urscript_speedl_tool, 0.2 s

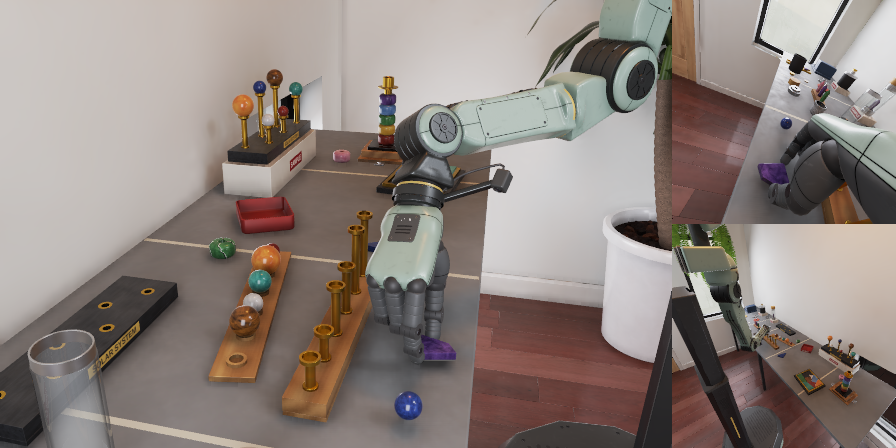R 110 422 641, 14 99 -9, -49 -1 -87, 19, tips 20 29 148, 20 82 150, 8 52 79, -13 50 71. Base. Camera 452, 0 38 92, 100 0 0

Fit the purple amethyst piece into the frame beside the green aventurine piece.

speedl(in_tool([-0.027, -0.095, -0.076, -0.20, -0.12, 0.86]), a=5)
rq_move(246)
set_thumb([-0.005, -0.023, 0.004])
set_index([-0.005, 0.019, 0.004])
set_middle([0.000, 0.005, 0.001])
set_ring([0.000, 0.000, 0.000])
set_base([0.000, 0.000, 0.00])
